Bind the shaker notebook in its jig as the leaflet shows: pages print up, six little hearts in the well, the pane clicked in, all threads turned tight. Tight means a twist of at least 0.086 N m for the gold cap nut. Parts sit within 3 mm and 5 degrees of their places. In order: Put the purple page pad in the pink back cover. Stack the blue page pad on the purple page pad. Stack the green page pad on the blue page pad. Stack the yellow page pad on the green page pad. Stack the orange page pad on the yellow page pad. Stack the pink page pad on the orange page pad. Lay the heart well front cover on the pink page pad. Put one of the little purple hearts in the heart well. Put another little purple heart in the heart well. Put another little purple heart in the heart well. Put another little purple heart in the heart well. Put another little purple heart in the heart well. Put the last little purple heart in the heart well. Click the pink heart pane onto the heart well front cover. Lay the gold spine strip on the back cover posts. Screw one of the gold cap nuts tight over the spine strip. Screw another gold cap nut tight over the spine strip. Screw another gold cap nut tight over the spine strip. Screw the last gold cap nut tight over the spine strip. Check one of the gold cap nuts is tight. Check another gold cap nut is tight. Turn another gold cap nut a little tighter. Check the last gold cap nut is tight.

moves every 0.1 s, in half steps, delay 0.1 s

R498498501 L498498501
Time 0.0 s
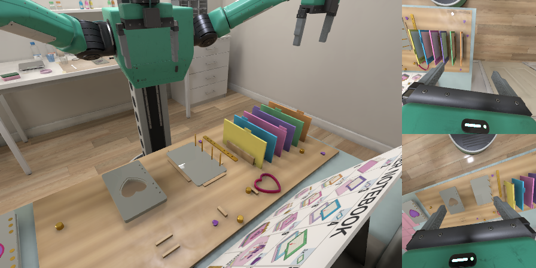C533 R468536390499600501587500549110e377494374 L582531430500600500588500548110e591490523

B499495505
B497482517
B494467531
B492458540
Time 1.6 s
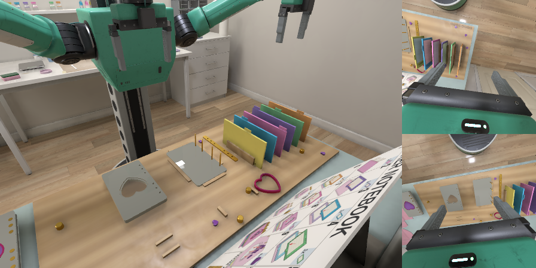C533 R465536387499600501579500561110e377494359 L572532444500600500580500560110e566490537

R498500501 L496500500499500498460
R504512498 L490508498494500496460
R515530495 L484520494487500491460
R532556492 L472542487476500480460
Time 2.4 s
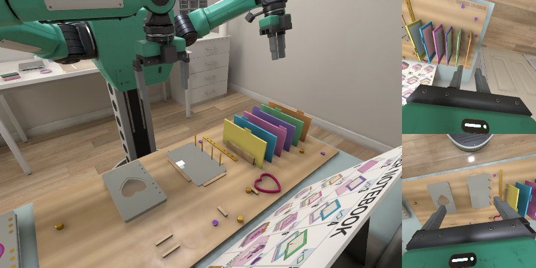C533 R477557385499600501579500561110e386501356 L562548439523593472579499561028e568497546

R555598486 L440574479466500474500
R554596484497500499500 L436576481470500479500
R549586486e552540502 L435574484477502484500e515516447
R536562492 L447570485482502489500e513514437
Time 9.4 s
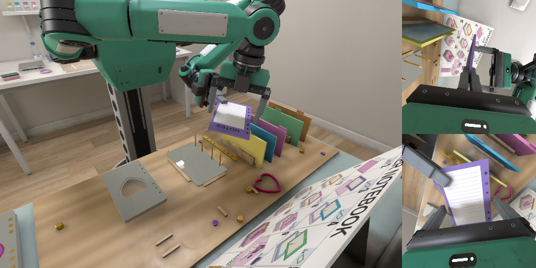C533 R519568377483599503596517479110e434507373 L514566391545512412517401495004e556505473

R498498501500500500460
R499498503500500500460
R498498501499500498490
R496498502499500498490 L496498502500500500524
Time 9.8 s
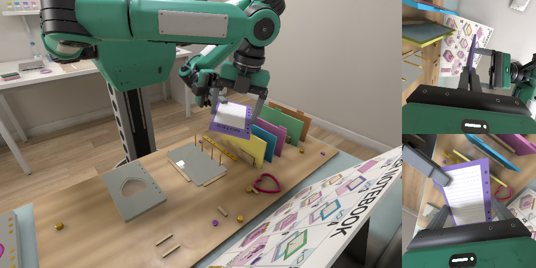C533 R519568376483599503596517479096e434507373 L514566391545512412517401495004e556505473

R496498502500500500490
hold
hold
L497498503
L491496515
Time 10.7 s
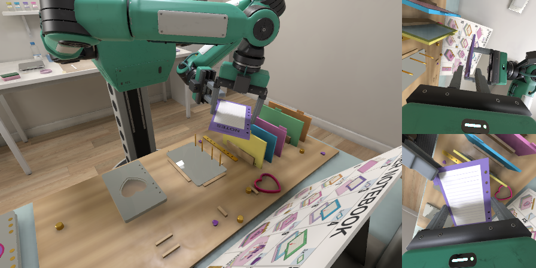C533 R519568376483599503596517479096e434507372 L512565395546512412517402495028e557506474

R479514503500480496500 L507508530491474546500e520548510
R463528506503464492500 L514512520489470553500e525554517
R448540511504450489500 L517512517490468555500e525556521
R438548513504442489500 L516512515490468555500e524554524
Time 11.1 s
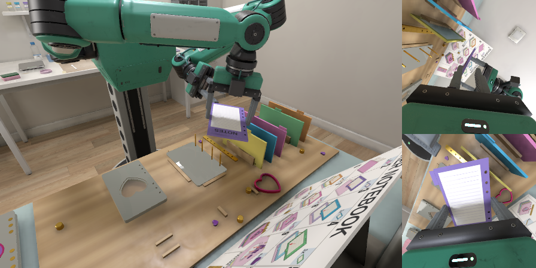C533 R515571377487599501599514495096e429508368 L512566404555525420549413507028e561514476

R436548514504440489500 L514512516488470556500e525552530
R439550515504440489500 L514512516488470556500e524552533
R443550515504444489500 L514514516490468555500e521546532
R455548512503456492500 L517518518488468556500
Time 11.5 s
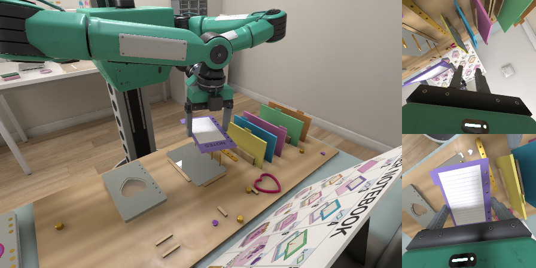C533 R501583380496600500592504539096e413513359 L515569408558544432577443529028e566526482

R470544507503472497500 L519522522488470556500
R486532504500486500500 L528530531489472553500
R495520503 L535536537491474548500
R499508503 L528530531493480536500e519528569
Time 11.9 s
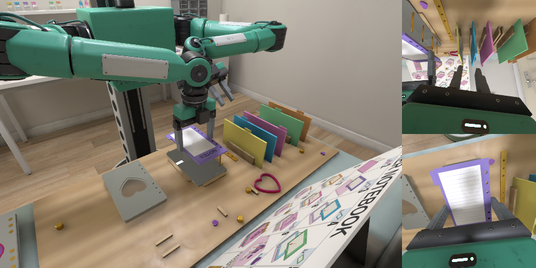C533 R494592381500600501580500560096e406519356 L520575412550563441584482552028e572537494

L516518521495488522500
L507508510498494510500
hold
hold
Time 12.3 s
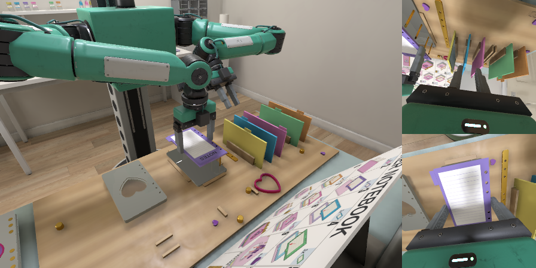C533 R494594382500600500580500560096e406520356 L524580417543571444579500561028e575541505

hold
R498500501499500498500 L497502495
R498504501 L499508487
R498510501 L502520477
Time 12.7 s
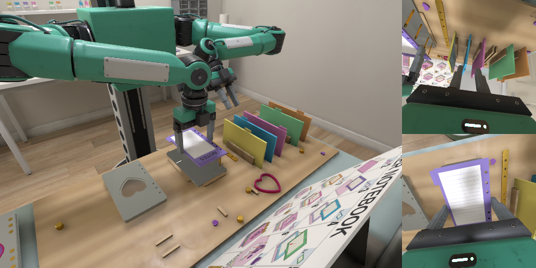C533 R494594381500600500580500560096e406520356 L524581416543571444579500561028e574542504

R499514503 L508530470
R499514503 L514536467
R498512501 L517534470
R498508501 L515524480
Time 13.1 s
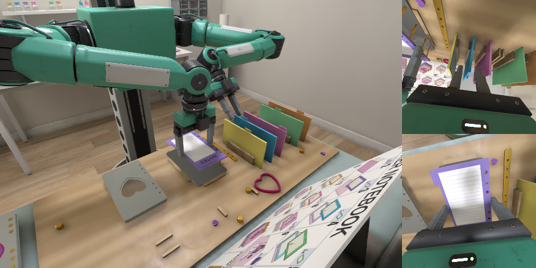C533 R494597382500600500580500560096e406521355 L527588409543571444579500561028e573545502

R498504501 L508514490
L503504497
hold
L498498501
L498498501500500500472
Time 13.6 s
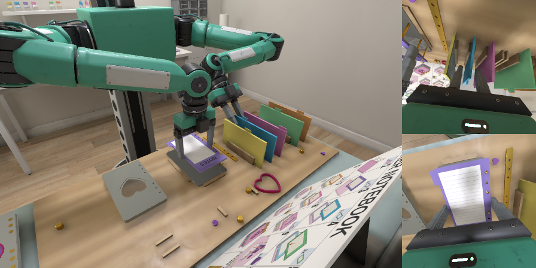C533 R494599382500600500580500560096e407522355 L529591407543571444579500561028e573548502

hold
hold
hold
hold
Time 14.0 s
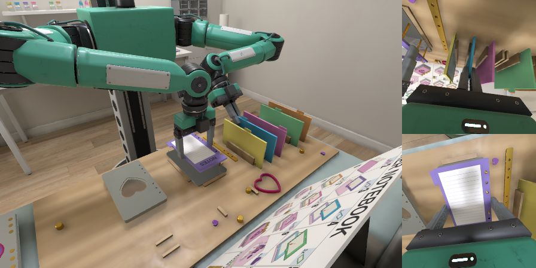C533 R495599382500600500580500560096e407522355 L529591407543571444580500560005e573547502

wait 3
R498504501
R498512501
R496522502
R498530501
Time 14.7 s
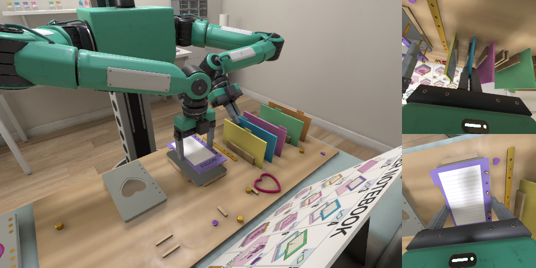C533 R494601382500600500580500560096e407523355 L529591407542571443580500560004e573547502

R499532503
R498526501
R498516501
R498508501499500498514
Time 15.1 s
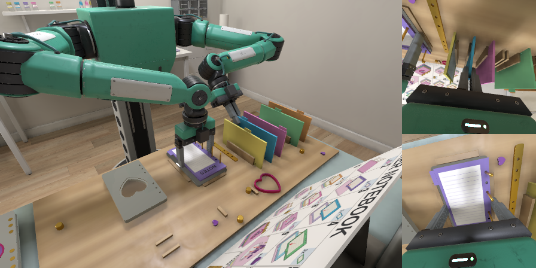C533 R494607382500600500580500560096e408527355 L529591407542571443580500560004e573547502

hold
hold
hold
R498496501
R498482501
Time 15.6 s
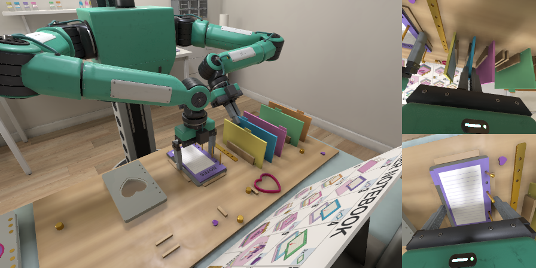C533 R494608382501600500580499560110e408527355 L529591407542571443580500560004e573547502

R498462501 L498496501
R500432500500504500500 L498482501
R503406497501510502500e499450507 L498460501e498476492
R513392485500524504500 L496424502e503456492
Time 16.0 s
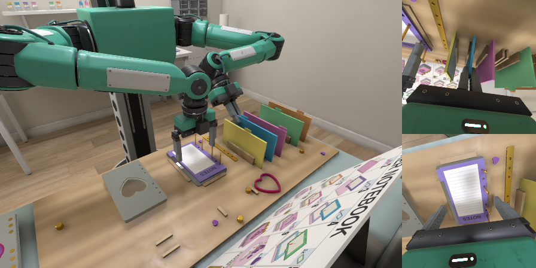C533 R495600381501600500581499559110e406523355 L529590407542571444580500560004e573547502

R523392474499538507500 L496396502499498498500e503448492
R531394466500550509500 L496396502499502494500e500444491
R534398460499556512500 L497412497502508486500
R536398459499560512500 L495442494505516469500
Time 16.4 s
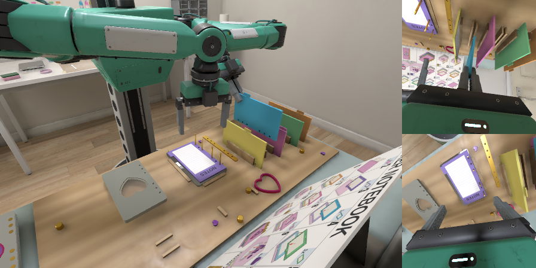C533 R501574375494600500595505530110e410511359 L529568407544570443580497559004e574535501

R538396458499560512500 L492468488508524455500
R535402462498558510500 L490488487509528447500
R531412466496552511500 L488496488510530445500e490474474
R523432474497538508500 L485498487511532442500e487472473
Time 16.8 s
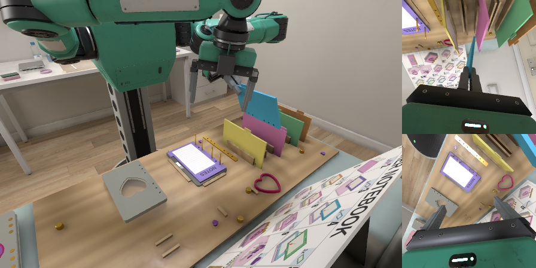C533 R509552366486599504598514486110e422502367 L527562404555556438584465542004e572528495

R513456485497524503500 L484496485511532442500e489472476
R503482492498512501500 L484496485511532442500e489474481
R499494498 L483498486511532442500e491472485
L482498484511532442500e488472484
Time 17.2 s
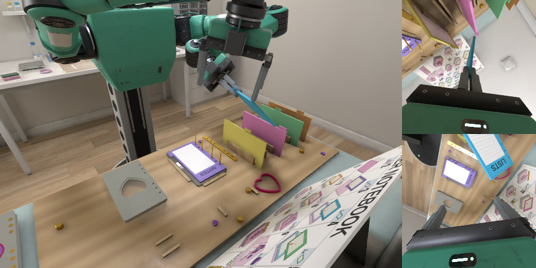C533 R513544362484598506594517469110e429498372 L525562401558535427566428518004e569521490

L477500480510530445500e485472478
L465508472510530445500e478476462
L457512465510528449500e471480452
L460512466507520462500e474486453
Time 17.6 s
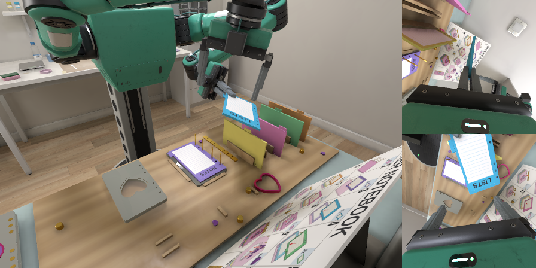C533 R513544362484599505594517470110e429498372 L519564395551517415532405499004e566515484

L469508477502512477500e480494465
L484504490501506488500
L495500498
hold
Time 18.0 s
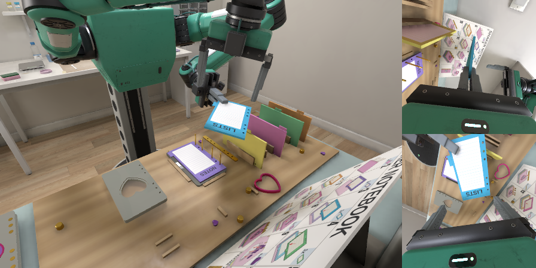C533 R513544362484599505594517470110e429498372 L514566391546512412516401495004e561513476

hold
R502508508
R507520519500498500500
R515538537498496501500
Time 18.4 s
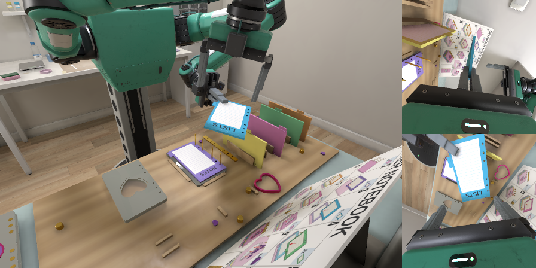C533 R513546363484599505594517470110e429498372 L514566391546512412516401495004e561513476

R521554550497496499500
R521562550e521522503
R516562543499496498500e521522503
R506554528
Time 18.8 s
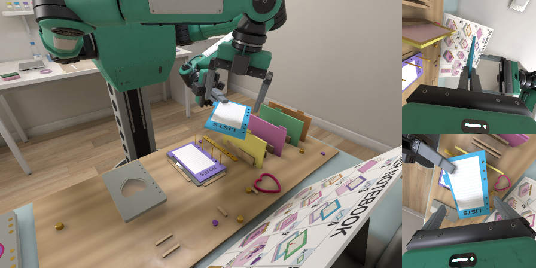C533 R517556372484599504594517472110e432502373 L514566391546512412516401495004e561513476

R498542514
R495528504
R495516503 L496498502
R496506502
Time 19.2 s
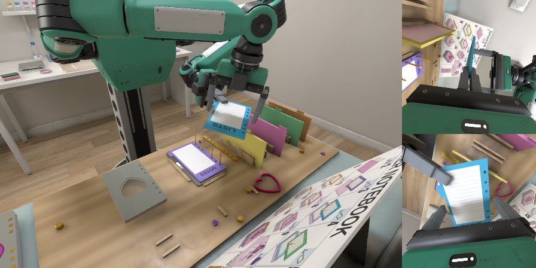C533 R518567376484599503595516473110e433506372 L514566391546512412516401495004e561513476

R498500501500500500460
R498498501500500500460
R496498502500500500460
R498498501500500500490
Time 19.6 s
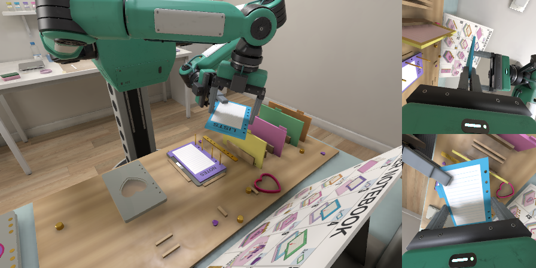C533 R518567376484599503595516473096e433506372 L514566391546512412516401495004e561513476

R498498501500500500490 L496498502500502500524
R498498501500500500490
L498498501
hold
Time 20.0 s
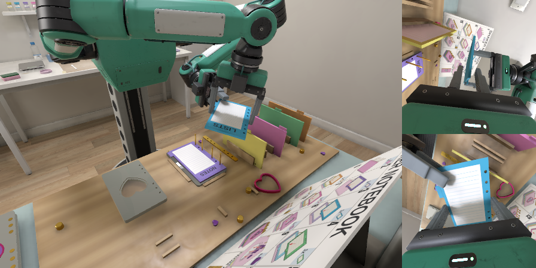C533 R518567376484599504595517473096e433506372 L514566391545512412516402495028e561513476

L497498503
L491496515
L485494529498498501500
L482494548497494508500
R496498502 L487496561497490517500e509514509
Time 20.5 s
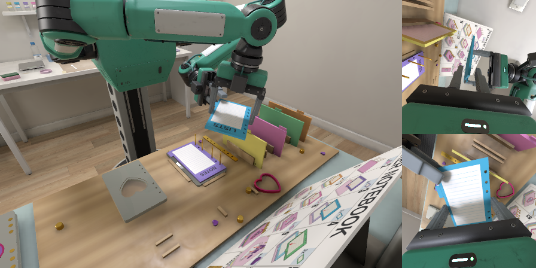C533 R518567376484599504595517473096e433506372 L513565393545512412517402495028e561513477

R489504505499490498500 L504500556495482531500e518524520
R480514505500478496500 L523506545492476545500e528540536
R466528507503464492500 L535510537491472553500e530546546
R452540511505448491500 L540512534489468553500e529550548
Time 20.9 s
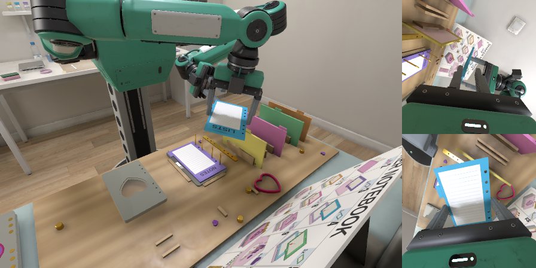C533 R516569377485599502597515481096e430507370 L514566406552520417540408502028e565519481

R444546513504440489500 L537512533489468553500e529544553
R441548514503436488500 L537512533490470555500e526536561
R442548513504436489500 L535512532489470553500
R445550514502440490500 L536512534489470553500
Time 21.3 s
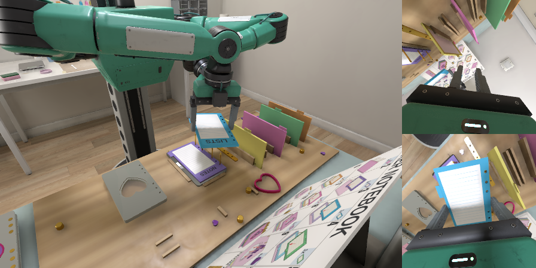C533 R506578379492600500598508519096e417511361 L521568412559536428568429520028e571528493

R459548510503454492500 L538514535489470553500
R470546507503470497500 L545516541490472551500e517524589
R485534505501484497500 L557520551492476544500e519516617
R495520504e499508498 L568524561492478539500e510516636
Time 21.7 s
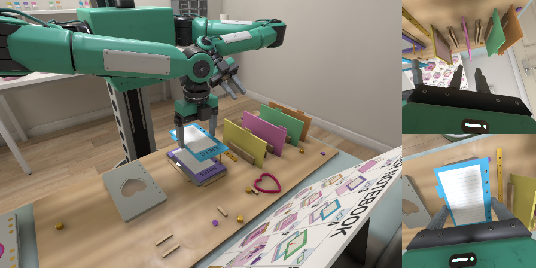C533 R495590381500600501581500559096e406518356 L531572421554558439584469545028e576535511

R498508501 L575526567494480534500e499514646
R498500501e504500500 L572526566496484529500e490506639
L552522551497488521500e487504605
L530510528497494512500e488502560
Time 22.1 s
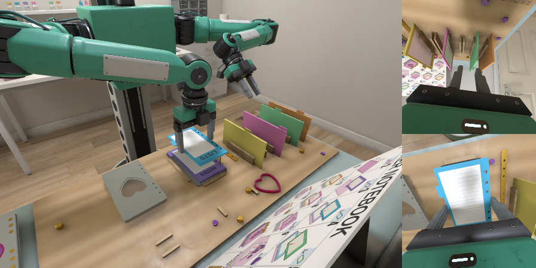C533 R495593382500600501580499560096e406519356 L547578435546569443581494558028e576537542

L514502511
hold
hold
hold
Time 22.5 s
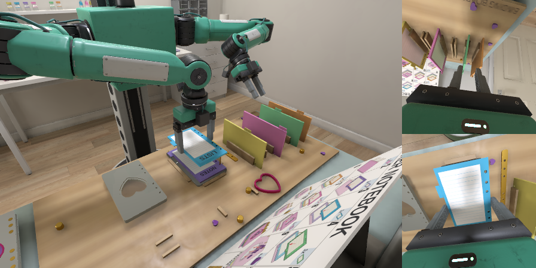C533 R495594381500600501580499560096e406519356 L552580438543570444580500561028e574538551

R498500501 L497502495500498500500
R498504501 L498508486
R497510499 L501518473
R497514499 L506528464
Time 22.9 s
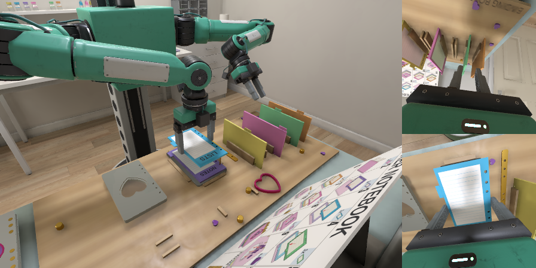C533 R495594382500600501580499560096e406519356 L552581436543571444579500561028e575538548

R496514502 L512534464
R496514502 L516534468
R498508501 L512526479
R498504501 L508514488
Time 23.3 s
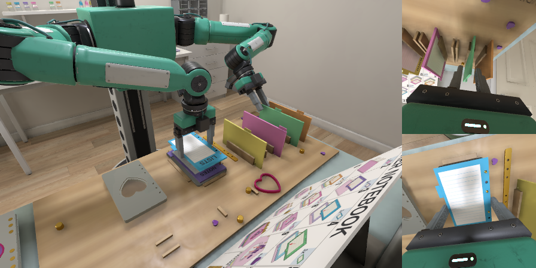C533 R495598382500600501580499560096e406521355 L555588429544571444579500561028e576542541

L502504495
hold
hold
L498498501500500500472
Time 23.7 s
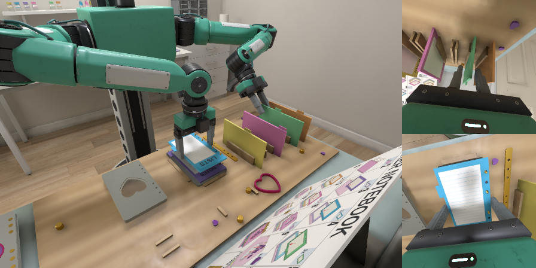C533 R495599382500600501580499560096e407522355 L556591427544571444579500561028e576543540

hold
hold
hold
hold
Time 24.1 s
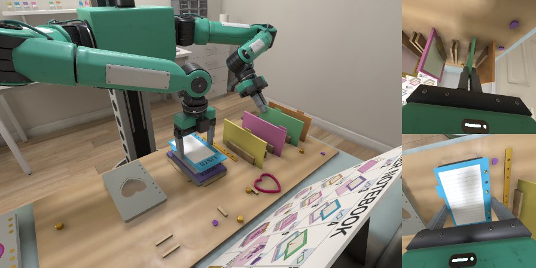C533 R495599382500600501580499560096e407522355 L556591427543570444579500561005e576543541

hold
R498504501
R498510501
R498518501
R496526502
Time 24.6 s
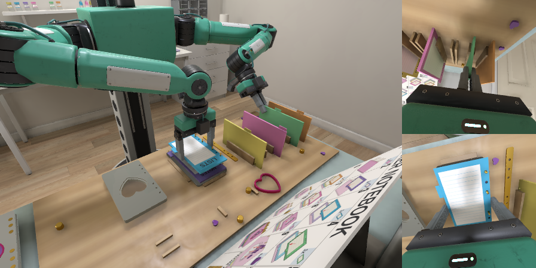C533 R495600382500600501580499560096e407522355 L556591427543570443580500560004e576543541

R496528500
R497524499 L496494500
R498514501 L496480500
R496506502500500500514 L496458500e503480492
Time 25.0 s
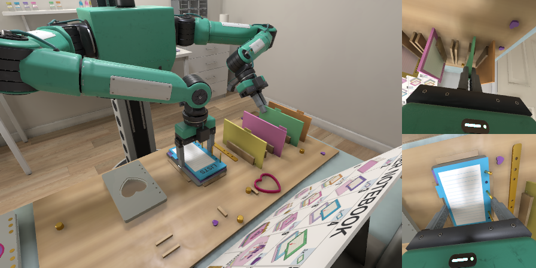C533 R495606382500600501580499560096e408526355 L556590427543571444580500560004e576543541

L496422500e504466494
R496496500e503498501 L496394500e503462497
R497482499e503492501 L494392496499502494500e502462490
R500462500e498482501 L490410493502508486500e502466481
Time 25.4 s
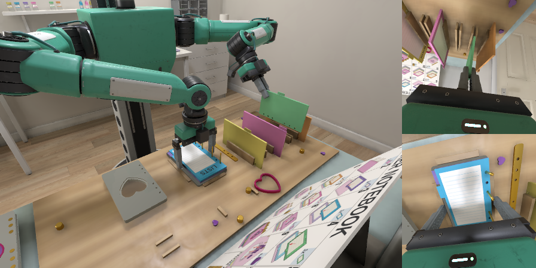C533 R494606382500600501580499560110e407526355 L556573427543571444579499561004e576537540

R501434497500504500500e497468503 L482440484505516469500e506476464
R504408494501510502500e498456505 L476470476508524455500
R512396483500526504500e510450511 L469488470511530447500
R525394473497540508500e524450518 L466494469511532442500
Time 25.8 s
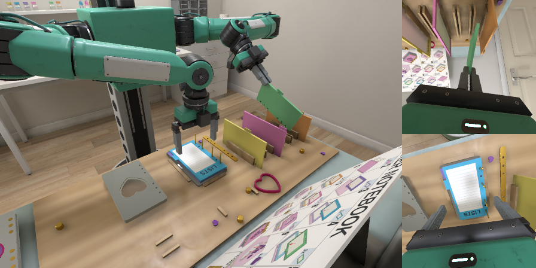C533 R496590380499600501583500555110e407519356 L552562423552561440584475548001e577531534

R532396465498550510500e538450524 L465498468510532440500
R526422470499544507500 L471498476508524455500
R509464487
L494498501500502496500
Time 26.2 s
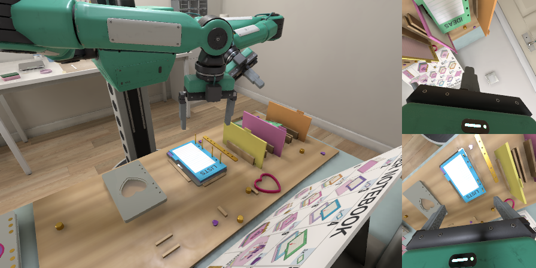C533 R502572374494600501596506526110e412508360 L546562417559544432576442529000e577530523

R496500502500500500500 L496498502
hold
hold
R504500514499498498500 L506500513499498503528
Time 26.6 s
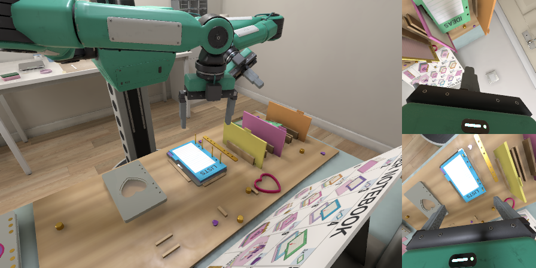C533 R502572374493600501596506526110e413508360 L546562417559543432576442528000e577530523

R512500530497496497500 L519502527498496510500
R524500557496494495500 L536508549497490517500
R538502582495492494500 L553512568496486524500
R546506594492492493500 L564514581496484529500e485504628
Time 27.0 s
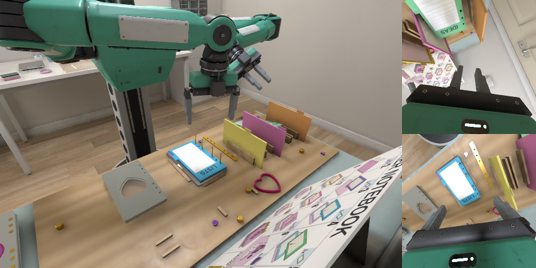C533 R506572383496600499596504529110e416508362 L552564425558548434580450534028e577532532

R547506597491490491500 L566516586494484529500e473500636
R545504598491490491500 L565514584494484529500
R545504598491490491500e567492544 L566516586495484531500
R548504599493490490500e567490549 L566516586495482533500
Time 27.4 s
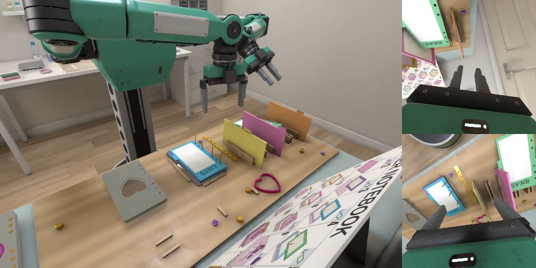C533 R517574405502600492593501536110e429506369 L567568443553558439584471546028e571533561

R547506597493490490500e566494553 L564516585495482531500
R545510592492490493500 L559514581496484529500
R547514586491488491500 L556512573497486526500
R547526573493490490500 L540508552496490520500
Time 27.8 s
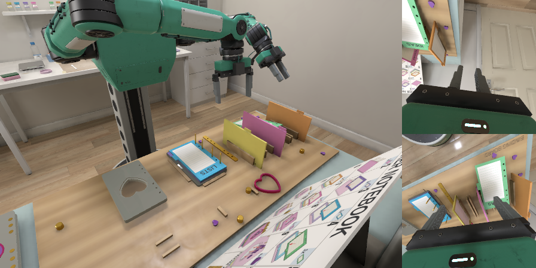C533 R527576426509599486590497543110e443504381 L582571461546568443582493557028e559534585

R544538557494490492500 L521504532499494512500
R541544541494492492500 L509500514500496504500
R537546532495492494500 L502498504
R526534523496494495500 L498498501500500500500
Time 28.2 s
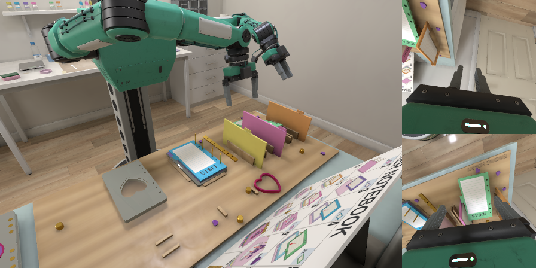C533 R538585438516597482587494549110e454508392 L587572467543570444579500561028e553535592

R515520513496496495500
R505508506
hold
hold
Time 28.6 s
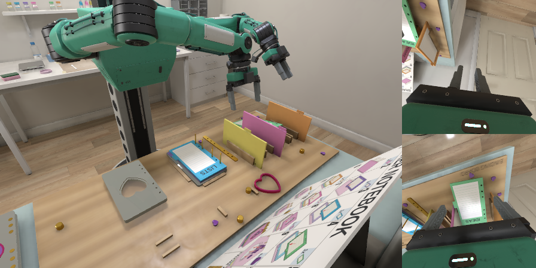C533 R541589440519596481585494552110e459512396 L587573467543571444579501561028e553535592

hold
hold
R499508498
R502522495501500502500
R505540491499500503500
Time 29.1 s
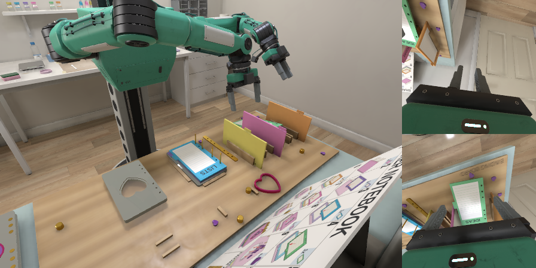C533 R541591440519596481585494552110e459512396 L587572467543571444579500561028e553535592

R506550489499500503500
R507548490499500503500
R505540491
R502530495
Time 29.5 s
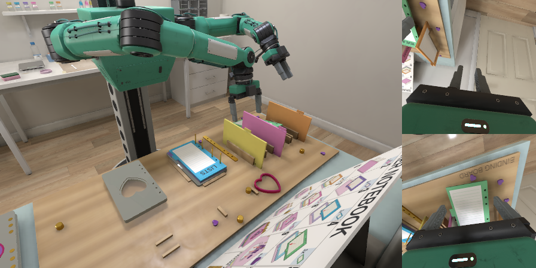C533 R543601438516597480585496552110e461519397 L587573467543571444579500561028e553535592

R500522496
R500514496
R499508498
hold
